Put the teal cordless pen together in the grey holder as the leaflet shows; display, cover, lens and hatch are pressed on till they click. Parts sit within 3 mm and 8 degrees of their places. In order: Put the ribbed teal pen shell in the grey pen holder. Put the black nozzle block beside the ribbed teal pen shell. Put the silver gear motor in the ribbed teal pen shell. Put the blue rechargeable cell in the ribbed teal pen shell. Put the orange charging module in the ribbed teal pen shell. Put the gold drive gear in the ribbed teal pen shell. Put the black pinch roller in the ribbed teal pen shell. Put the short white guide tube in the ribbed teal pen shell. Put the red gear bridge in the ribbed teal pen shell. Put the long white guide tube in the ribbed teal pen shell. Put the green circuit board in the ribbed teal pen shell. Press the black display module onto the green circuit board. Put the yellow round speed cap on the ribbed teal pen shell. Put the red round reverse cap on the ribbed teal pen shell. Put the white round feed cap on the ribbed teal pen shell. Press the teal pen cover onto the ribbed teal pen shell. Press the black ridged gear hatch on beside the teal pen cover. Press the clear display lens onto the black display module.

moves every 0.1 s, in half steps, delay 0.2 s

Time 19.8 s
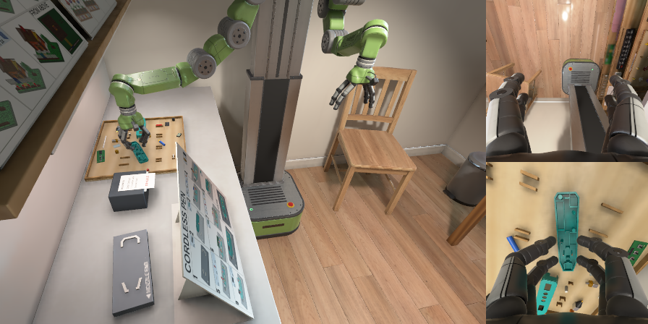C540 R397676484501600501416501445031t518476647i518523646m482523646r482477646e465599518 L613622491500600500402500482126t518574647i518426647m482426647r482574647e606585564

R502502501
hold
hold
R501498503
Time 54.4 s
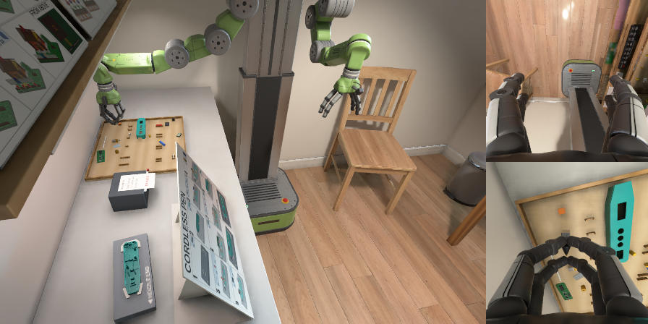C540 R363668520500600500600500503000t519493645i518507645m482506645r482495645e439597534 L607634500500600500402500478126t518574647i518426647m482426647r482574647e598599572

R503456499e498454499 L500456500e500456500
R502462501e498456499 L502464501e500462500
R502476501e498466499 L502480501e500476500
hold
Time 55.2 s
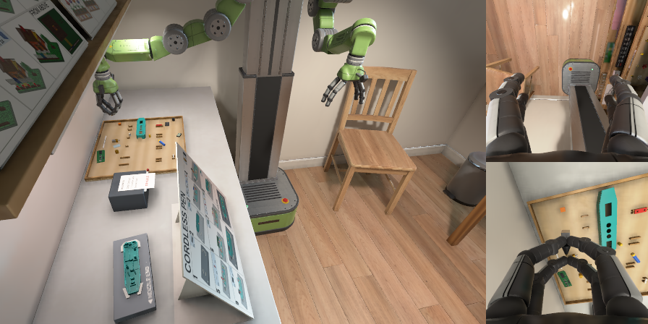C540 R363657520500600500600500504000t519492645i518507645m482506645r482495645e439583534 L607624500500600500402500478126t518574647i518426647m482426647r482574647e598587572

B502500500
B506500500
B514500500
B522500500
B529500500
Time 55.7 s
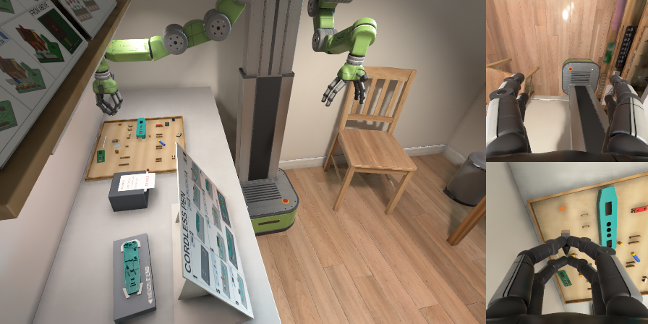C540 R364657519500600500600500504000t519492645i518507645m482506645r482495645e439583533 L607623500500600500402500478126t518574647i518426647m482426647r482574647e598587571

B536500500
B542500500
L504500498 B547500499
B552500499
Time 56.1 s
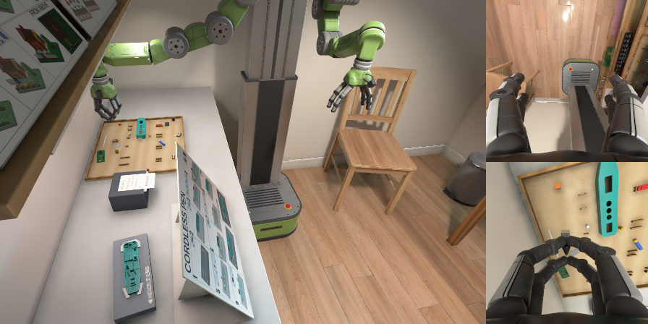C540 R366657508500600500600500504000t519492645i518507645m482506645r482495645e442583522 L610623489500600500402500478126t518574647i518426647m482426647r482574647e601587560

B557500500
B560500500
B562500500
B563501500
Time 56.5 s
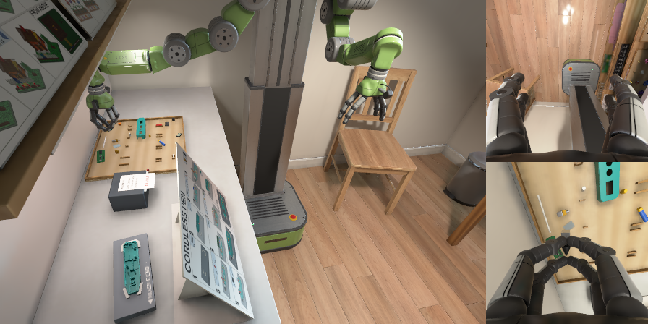C540 R372657484500600500600500503000t519492645i518507645m482506645r482495645e446582501 L615623464500600500402500478126t518574647i518426647m482426647r482574647e606587539

B565501500
B564500499
B563500499
B561500500
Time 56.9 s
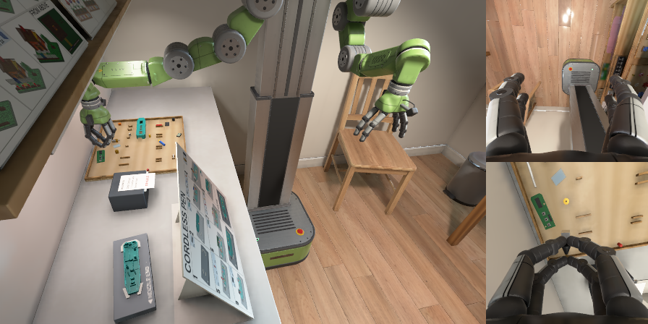C540 R378657458500600500600500503000t519492645i518507645m482506645r482495645e452582475 L622623437500600500402500478126t518574647i518426647m482426647r482574647e612587513

B558500500
B554500500
B550500500
B544500500
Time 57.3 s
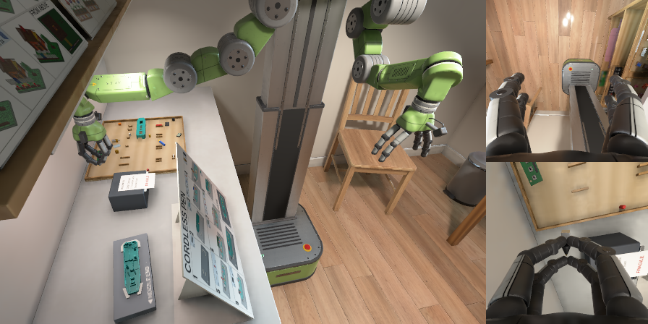C540 R383657436500600500600500503000t519492645i518507645m482506645r482495645e458582449 L626623415500600500402500478126t518574647i518426647m482426647r482574647e617586487

B538500499
B532500499
B525500500
B518500500
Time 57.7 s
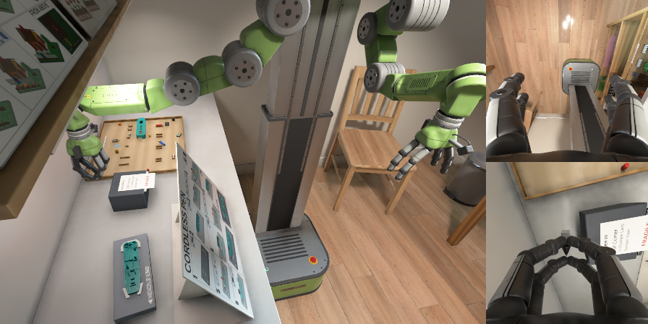C540 R387657417500600500600500503000t519492645i518507645m482506645r482495645e462582431 L631624396500600500402500479126t518574647i518426647m482426647r482574647e622586469

B510500500
hold
hold
hold
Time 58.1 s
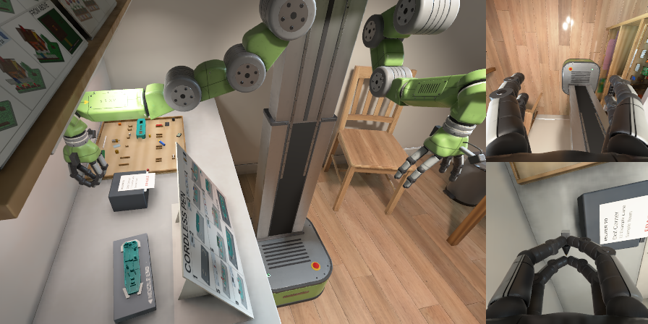C540 R389657409500600500600500503000t519492645i518507645m482506645r482495645e464582423 L632624388500600500402500479126t518574647i518426647m482426647r482574647e623586461

hold
hold
hold
R511498473500498500500
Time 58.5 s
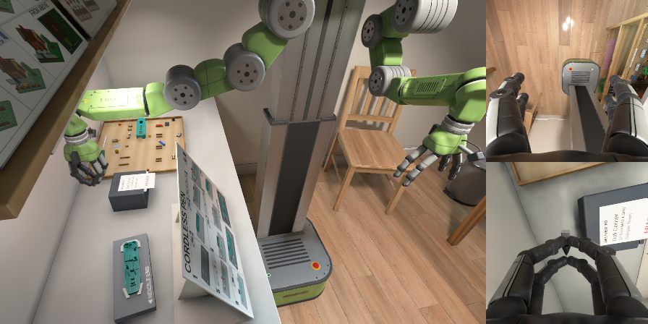C540 R388657410500600500600500503000t519492645i518507645m482506645r482495645e464582423 L632623389500600500402500479126t518574647i518426647m482426647r482574647e623586460

R522498447500496500500
R531498427500494500500
R534498414500492500500
R540498402500490500500
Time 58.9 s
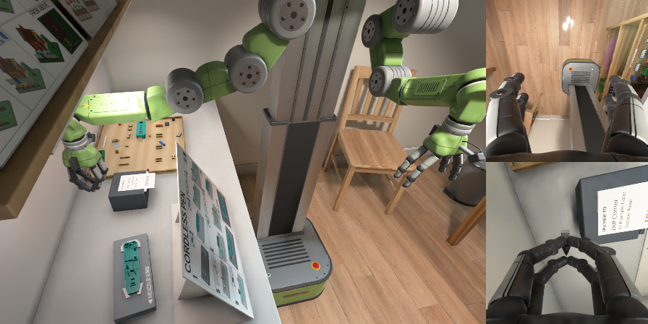C540 R391658402500600500600500505000t519492645i518507645m482506645r482495645e465583420 L632623388500600500402500479126t518574647i518426647m482426647r482574647e623587460

R544498397500488500500
R548496397500490500500
R553498401498490499500
R559498402498490499500
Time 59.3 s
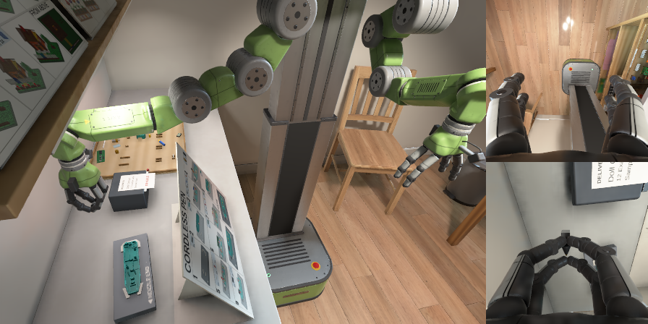C540 R398657384500600501599500512000t519492645i518507645m482506645r482495645e470585411 L632623388500600500402500479126t518574647i518426647m482426647r482574647e623587460

R563498405498490499500
R566498407500490500500
R570498412500490500500
R573498414498490499500
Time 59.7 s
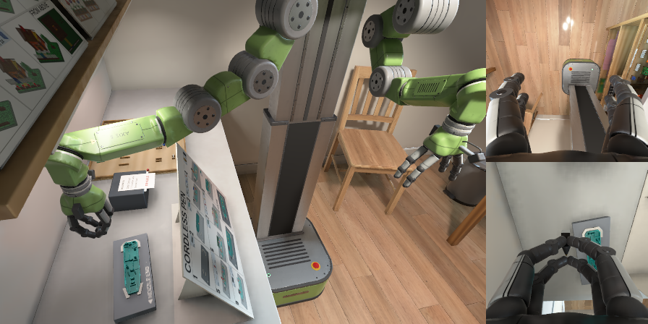C540 R410657362500600501598500519000t519492645i518507645m482506645r482495645e476586402 L632623388500600500402500479126t518574647i518426647m482426647r482574647e623587460

R576498416498490499500
R577502422498490499500
R575506430500490500500
R564518442500490500500
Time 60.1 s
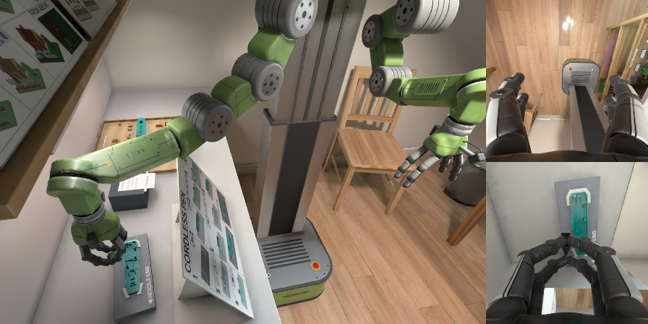C540 R427657341500600501596500527000t519492645i518507645m482506645r482495645e483587394 L632623388500600500402500479126t518574647i518426647m482426647r482574647e624587460

R550530454498492499500
R531544475498494499500
R514546490
R506540499
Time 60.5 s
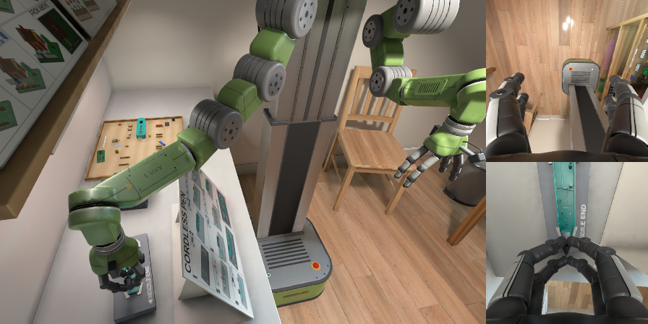C540 R440663329500600501594499533000t519492645i518507645m482506645r482495645e488588388 L632623388500600500402500479126t518574647i518426647m482426647r482574647e623587460

R501528503
R501514503
hold
hold
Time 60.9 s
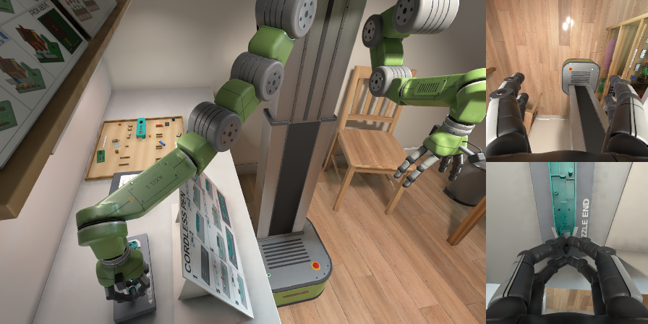C540 R441671329501600501594499534000t519492645i518507645m482506645r482495645e488588386 L632623388500600500402500479126t518574647i518426647m482426647r482574647e623586461

hold
hold
R501498503
hold
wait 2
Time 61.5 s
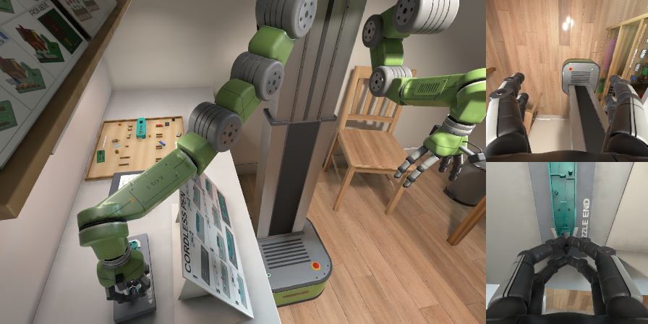C540 R441671329500600501594500534000t519492645i518507645m482506645r482495645e488589386 L632623388500600500402500479126t518574647i518426647m482426647r482574647e623586460

hold
R502496504
R501496506
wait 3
R501500503498498499500
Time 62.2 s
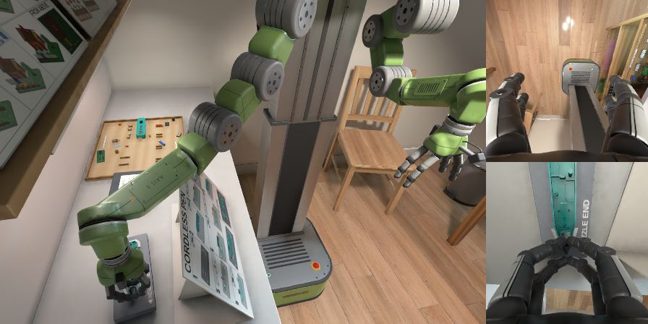C540 R440671329500600501594499534000t519492645i518507645m482506645r482495645e488589386 L632623388500600500402500479126t518574647i518426647m482426647r482574647e623586460

R499502502
R499506502497500501500
R501508503
R502510504
R501508503
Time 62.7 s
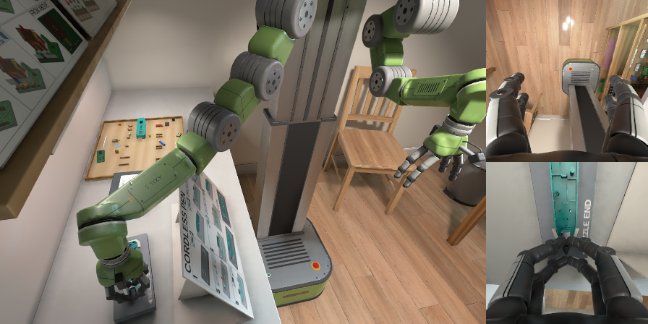C540 R440672329501600500594499534000t519492645i518507645m482506645r482495645e488589386 L632623388500600500402500479126t518574647i518426647m482426647r482574647e623586460

hold
hold
hold
Rt500506498i500491496m500490496r500510496
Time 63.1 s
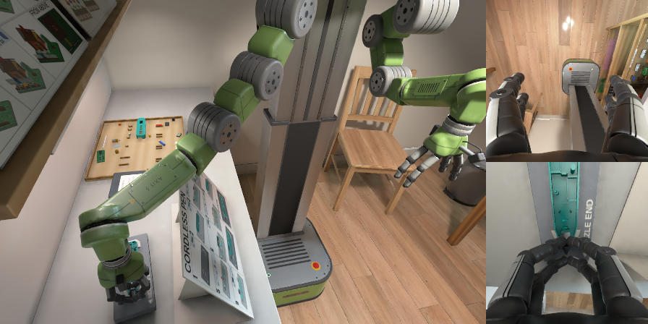C540 R440674329500600499594500534000t519493645i518507646m482506645r482495645e487589386 L632623388500600500402500479126t518574647i518426647m482426647r482574647e623586460

Rt500503499i500495498m500496498r500504498
R503498502t500499501i500501501m500502501r500498501
R503494502t500497501i500503501m500504501r500496501
R502488501r500496501
R501478503
R501478503
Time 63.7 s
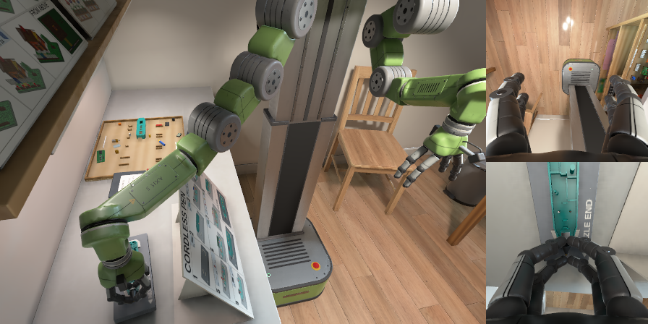C540 R440674329500600500594500534000t519492646i518508646m482508646r482493646e488589386 L632623388500600500402500479126t518574647i518426647m482426647r482574647e623587460

hold
R502494501
hold
hold
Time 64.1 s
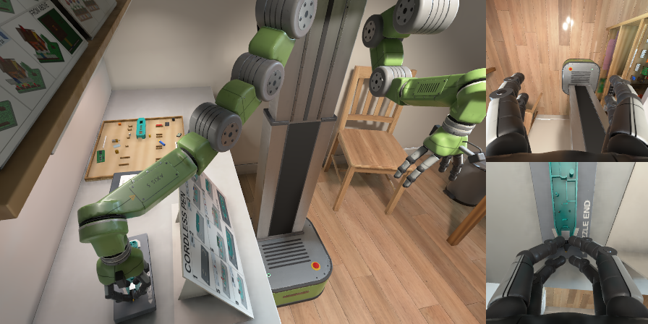C540 R440671329500600499594500534005t519490647i518510647m482510646r482490647e488590387 L632623388500600500402500479126t518574647i518426647m482426647r482574647e623586460

R496476509t500494500i500506500m500506500r500494500
R488454521
R472454549
R457466574
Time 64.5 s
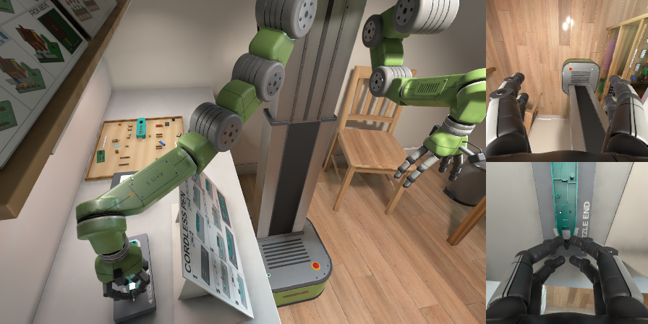C540 R439668330500600499594500534010t519487647i518513647m482512646r482488647e489590388 L632623388500600500402500479126t518574647i518426647m482426647r482574647e623586460

R446474589
R440480595
R438484598
R438484598e477490540 Le500502500
